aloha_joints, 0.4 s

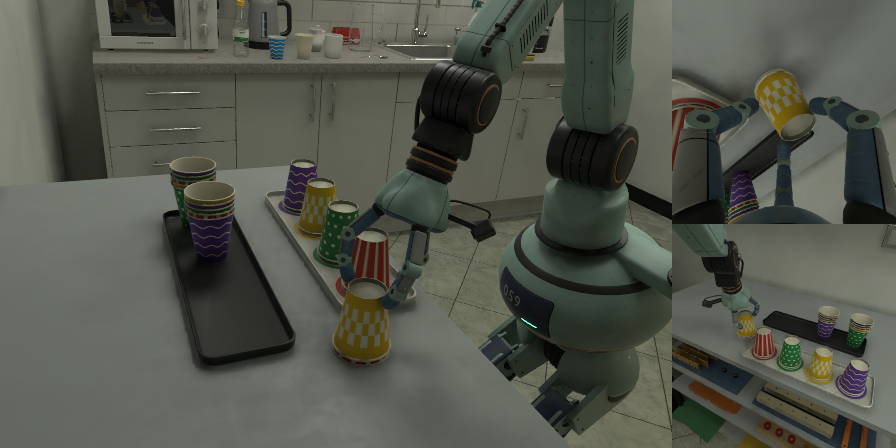R joints -20 6 116 -10 24 8, 461 166 939, 39 13 -91, 86 30 41, 65, tips 0 -40 147, 35 20 147, -35 20 146. Torso joints 181. Base. Camera 756 667 1306, -37 -82 -44, -92 38 7
[-0.349, 0.110, 2.024, -0.176, 0.414, 0.141, 0.46, 0.000, -0.040, 0.147, 0.035, 0.020, 0.147, -0.035, 0.020, 0.146, 0.181, 0.000, 0.000, 0.000]

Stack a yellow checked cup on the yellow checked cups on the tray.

[-0.347, 0.124, 2.036, -0.185, 0.387, 0.150, 0.30, 0.000, -0.034, 0.146, 0.028, 0.016, 0.146, -0.028, 0.016, 0.145, 0.181, 0.000, 0.000, 0.000]
